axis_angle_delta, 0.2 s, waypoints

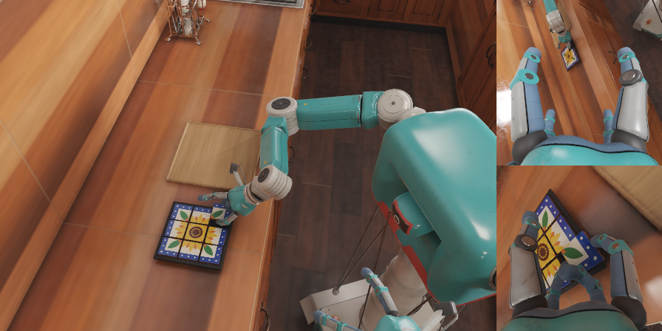R 563 -214 39, 58 -28 -77, -68 35 -64, 46, tips 0 -76 122, 31 0 125, 0 -17 79, -30 0 126. L 444 267 376, 14 -73 -67, -92 16 -37, 126, tips 0 73 123, 73 0 123, 0 -73 123, -73 0 123. Base. Camera 687 465 1076, -18 -61 -77, -96 28 0

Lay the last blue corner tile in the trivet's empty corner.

right position: 0.0 0.0 -0.3; gripper: 4.6; thumb: 0.0 -0.1 0.0; index: -0.7 0.0 -0.1; middle: 0.0 0.0 0.0; ring: 0.7 0.0 -0.1
left position: 0.0 0.0 0.0; rotation: -0.22 -0.96 0.19 0.1
base: 0.0 0.0 0.0
